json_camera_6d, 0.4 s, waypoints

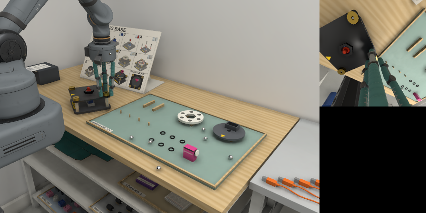R -219 -60 1143, -1 90 44, 74 -28 61, 33. Camera 1319, 1 -90 -43
{"arm": {"position": [-0.219, -0.060, 1.143], "rotation": [-0.669, -0.333, 0.665, 0.743, -0.284, 0.605], "gripper": 0.033}}

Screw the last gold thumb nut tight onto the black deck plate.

{"arm": {"position": [-0.218, -0.060, 1.143], "rotation": [-0.998, 0.012, -0.058, -0.058, -0.435, 0.899], "gripper": 0.033}}
